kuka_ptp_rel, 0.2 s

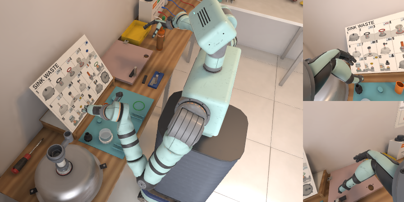R joints -17 59 28 127 74 -54 92, 422 -404 1057, 52 63 -58, 77 -64 0, 81, tips 13 -10 103, 18 89 104, 3 90 105. L joints 14 22 -12 136 39 -103 96, 451 174 992, 36 -42 -83, -89 -43 -17, 43, tips 13 -12 104, 20 -67 105, 5 -67 105. Torso joints 285. Base. Camera 30 681 1839, 19 -61 -77, -93 -37 6

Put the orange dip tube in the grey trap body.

R: PTP_REL {A1 0.04, A2 -0.03, A3 -0.10, A4 -0.01, A5 -0.09, A6 0.00, A7 0.01}
L: PTP_REL {A1 0.14, A2 -8.06, A3 -6.73, A4 -3.44, A5 -9.90, A6 -3.69, A7 8.59}
L: GRIP(43.4)
